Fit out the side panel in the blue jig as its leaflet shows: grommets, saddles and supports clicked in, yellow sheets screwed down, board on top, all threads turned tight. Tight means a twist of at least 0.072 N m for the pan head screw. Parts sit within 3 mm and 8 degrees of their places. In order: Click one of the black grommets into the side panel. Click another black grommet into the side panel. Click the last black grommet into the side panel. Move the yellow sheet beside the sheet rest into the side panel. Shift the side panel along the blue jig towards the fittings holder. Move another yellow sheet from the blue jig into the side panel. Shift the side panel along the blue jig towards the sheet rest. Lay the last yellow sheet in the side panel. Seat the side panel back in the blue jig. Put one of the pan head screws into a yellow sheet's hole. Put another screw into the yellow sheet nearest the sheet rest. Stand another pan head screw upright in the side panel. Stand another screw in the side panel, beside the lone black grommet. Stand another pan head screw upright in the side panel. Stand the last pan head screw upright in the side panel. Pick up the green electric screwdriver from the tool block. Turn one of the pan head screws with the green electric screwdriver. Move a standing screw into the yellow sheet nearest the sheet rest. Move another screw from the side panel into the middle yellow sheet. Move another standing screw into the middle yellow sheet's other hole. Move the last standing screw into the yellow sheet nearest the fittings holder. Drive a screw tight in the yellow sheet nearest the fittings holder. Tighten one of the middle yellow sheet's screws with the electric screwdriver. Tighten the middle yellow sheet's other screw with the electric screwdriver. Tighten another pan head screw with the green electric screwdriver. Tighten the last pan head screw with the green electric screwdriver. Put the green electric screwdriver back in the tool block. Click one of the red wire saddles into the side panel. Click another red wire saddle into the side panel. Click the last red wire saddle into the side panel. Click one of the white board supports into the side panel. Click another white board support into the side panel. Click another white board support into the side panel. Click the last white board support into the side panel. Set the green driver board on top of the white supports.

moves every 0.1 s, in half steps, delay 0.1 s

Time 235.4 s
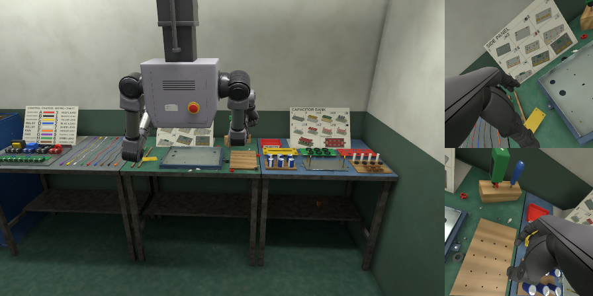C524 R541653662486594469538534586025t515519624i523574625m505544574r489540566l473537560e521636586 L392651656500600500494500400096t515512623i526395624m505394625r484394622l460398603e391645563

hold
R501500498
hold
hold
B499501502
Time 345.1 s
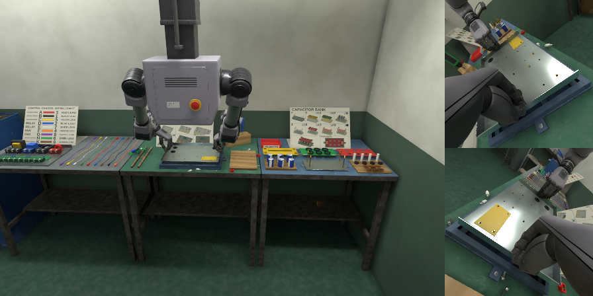C524 R497690666503600500400503506000t515541623i521552625m505552625r489552622l472549610e509632590 L408690671497600499400497507000t514459623i521448625m505448625r489448622l472451610e398631599

hold
Lt508462477i498524487m500511494r501511494
hold
hold
R530494504 L528494503
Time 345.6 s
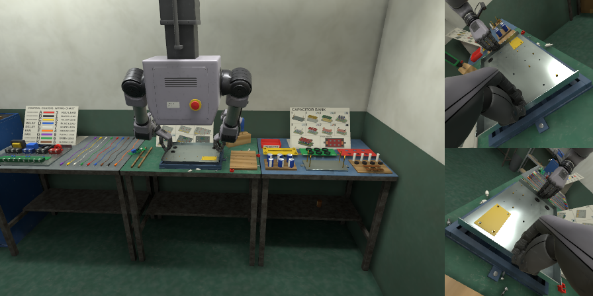C524 R497690666503600500400503506000t515541623i521552625m505552625r489552621l472549610e509632590 L408690672497600499400497507000t515459623i521448625m505448625r489448622l472451610e398631599

R559494503 L557494505
R578494504 L576496503
R574494503 L570496502
R567494503 L564494502
R565494503 L564494502
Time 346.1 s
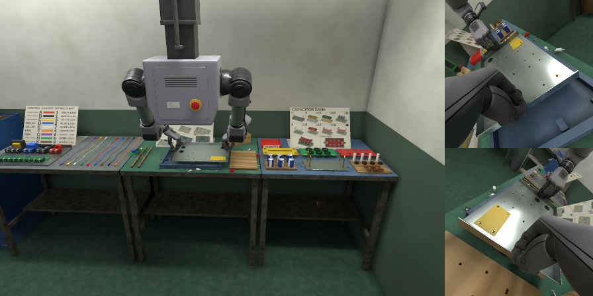C524 R513690666503600500400503506000t515541623i521552625m505552625r489552621l472549610e519633591 L424690672497600499400497507000t515459623i521448625m505448625r489448622l472451610e407632599

R572494502 L567494503
R572494502 L569494504
R570494502 L567494503
R569494504 L565494503
R565494505 L561496504
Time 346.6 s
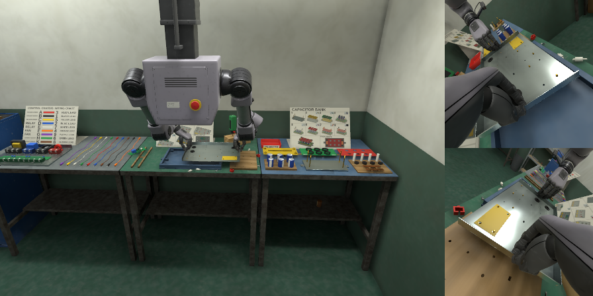C524 R531690666503600500400503506000t515541623i521552625m505552625r489552621l472549610e532631592 L442690671497600499400497507000t515459623i521448625m505448625r489448622l472451610e420631598

R555498502 L553498504
R537508501 L532506502
R518514503 L514514502
R504516501 L501516502
R500518500t505528486i499484492m500489494r500494497 L498518501t506471485i499518491m500508496r501508496
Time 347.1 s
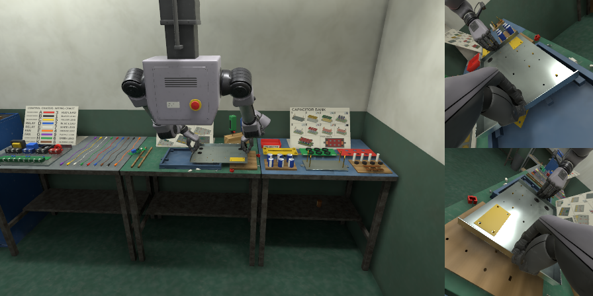C524 R541693666503600500400503506000t515541623i521552625m505552625r489552621l472549610e540628594 L452693671497600499400497507000t515459623i521448625m505448625r489448622l472451610e428630599

R501512502t502510496i500494498m500496498r500498499 Lt502489497i499506498m500503499r500503499
Rt500499500i500501500m500501500r500501500 Lt500501500i500499500m500499500r500499500
Rl500501500 L498502501l500499500
Rt500499500i500501500r500501500l500502500 Lt500500499i500499499m500499499r500499499l500498500
Rm500500499 Lt500500499
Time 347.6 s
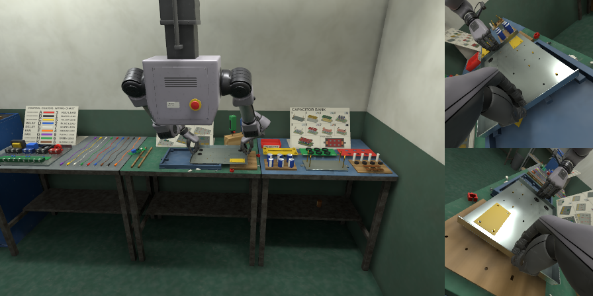C524 R541695666503600500400503506000t515539623i521554625m505554626r489554622l471549609e539627595 L452695671497600500400497507000t515461624i521446626m505446626r489446622l472451610e428629599

R501502498t500497500i500502500m500502500r500502500l499504500 Lt500502500i500498500m500497500r500497500l499496500
Rt500493500i501507499m500508499r500505499l498508500 Lt500507500i501492500m500492500r499491500l498492500
Rt500492501i501510500m500511500r499511499l498511500 Lt500509501i501489500m500490500r499489500l498488500
Ri501507500m500507500r499508500 Lt500506501i501492500m500494500r499493500l498492500
Rl499507500 Li500497500r500498500l499494500
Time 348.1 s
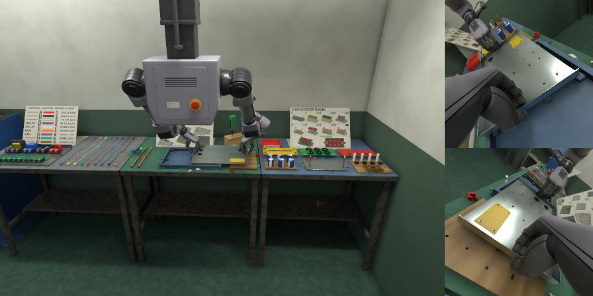C524 R542695666504600500400504506016t515532624i522562625m505563625r488562621l469559609e540627594 L452695671496600500400496507016t515468624i522437625m505437625r488437622l469441610e428630599

R498500499m500499500 Li500501500l499496500
R498496499 L500496500
R498478499 L500476500
R500458500 L500456500
R502450501 L502448501
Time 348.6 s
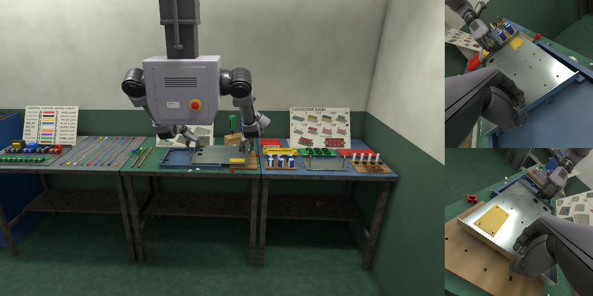C524 R541691666504600500400504506018t515530624i522563625m505563625r488564621l468564609e540628594 L452691671496600500400496507018t515469624i522437625m505436625r488436622l468435610e428630598

R500450500 L502448501
R500450500 L500448500
R500450500 L498452499
R502450501 L500470500
R500454500
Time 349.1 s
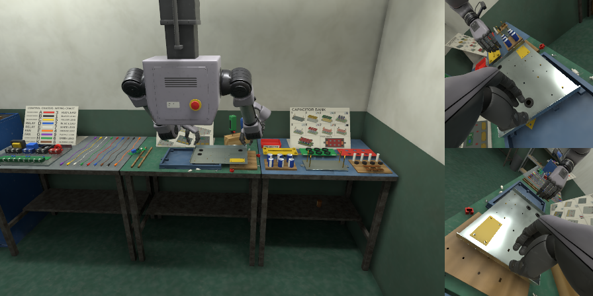C524 R541677666504600500400504506018t515530624i522563625m505563625r488564621l468564609e541629591 L452678671497600500400497507018t515469624i522437625m505436625r488436622l468435610e430630597

R500470500
hold
hold
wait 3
R499500498 L501500496
hold
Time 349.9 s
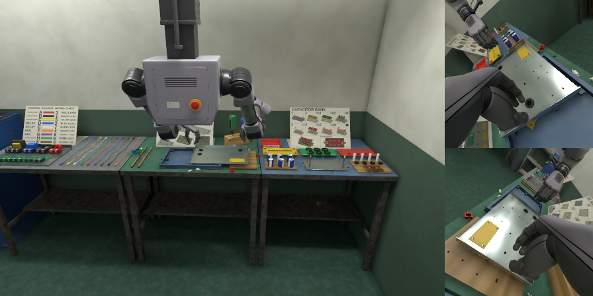C524 R541672666504600500400504506018t515530624i522563625m505563625r488564621l468564609e543629591 L452677671496600500400497507018t515469624i522437625m505436625r488436622l468435610e430630597

hold
R500500500
hold
Lt501500500i500499500
Lt515494500i501487502m500495502r500499500
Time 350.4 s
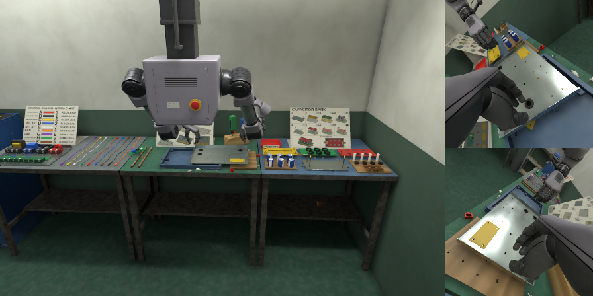C524 R541672665504600500400504506018t515530624i522563625m505563625r488564621l468564609e543629591 L452677671496600500400496507018t515469624i522437625m505436625r488436622l468435610e430630597

Lt539478491i504462499m500471505r499488503l499495500
Lt548460476i506442487m500441498r496459501l496479498
Lt534447462i507438472m500430484r494433485l492461491
Lt502446458i504460476m500444474r494438475l490454480
Lt491466473i502481484r496462476l492466480
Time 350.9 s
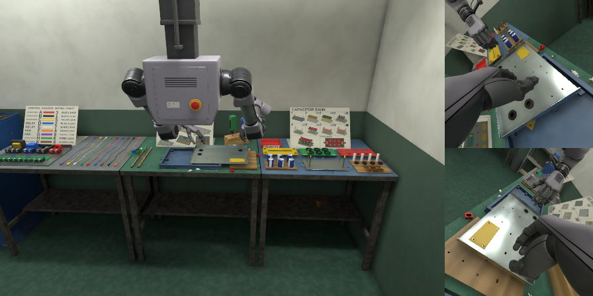C524 R541672665504600500400504506018t515530624i522563625m505563625r488564621l468564609e543629591 L452677671496600500400497507039t570422595i529369609m505368620r483381618l462405605e430630597

Lt490486489i500497497m500492493r499490492l497488491
Lt495498501i499504504m500509508r500501501l500498498
Lt495507509i498514512m500554522r503524516l502507506
Lt489513514i498518514m500597497r507577512l510544513
Lt479518515i498522514m500591454r508598473l516577490
